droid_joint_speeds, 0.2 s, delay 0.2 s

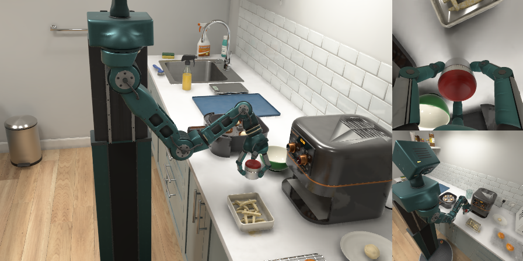R joints -90 30 97 -32 -99 -138, 133 472 74, 0 0 -100, -81 -59 0, 55, tips 0 -36 151, 31 18 151, -32 18 152. Torso joints 735. Base. Camera 1335 -107 878, -86 25 -44, 25 97 5

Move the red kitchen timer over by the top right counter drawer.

[0.40, 0.07, -0.13, 0.21, 0.20, -0.26, 0.73, 0.000, 0.000, 0.000, 0.000, 0.000, 0.000, 0.000, 0.000, 0.000, 0.000, 0.000, 0.000, 0.00]
